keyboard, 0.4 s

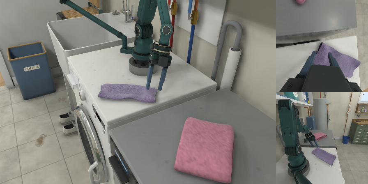R 64 542 786, -19 94 -28, -94 -26 -22, 44. Camera 595, 0 59 81, 100 0 0

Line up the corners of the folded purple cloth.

> d7 r3 w17 i8 q28 j1 x7
